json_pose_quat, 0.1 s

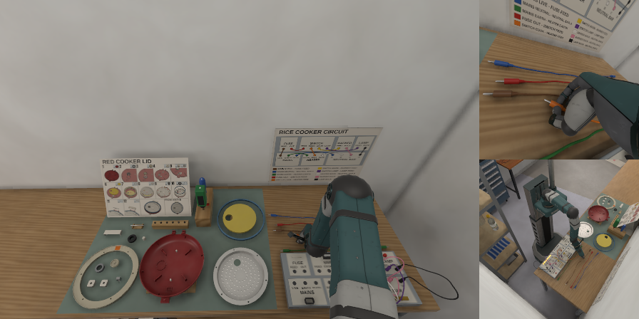R 586 -43 -2, 18 27 -95, 86 -51 2, 1, tips 18 34 107, 19 55 108, 7 44 69. Base. Camera 23 182 959, 74 8 -66, 10 -99 0
{"arm": {"position": [0.586, -0.043, -0.002], "rotation": [0.072, -0.856, -0.490, -0.148], "gripper": 0.001, "thumb": [0.018, 0.034, 0.107], "index": [0.019, 0.055, 0.108], "middle": [0.007, 0.044, 0.069]}, "base": [0.000, 0.000, 0.000]}

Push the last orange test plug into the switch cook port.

{"arm": {"position": [0.588, -0.042, -0.002], "rotation": [0.093, -0.875, -0.430, -0.202], "gripper": 0.000, "thumb": [0.018, 0.034, 0.106], "index": [0.019, 0.052, 0.107]}}
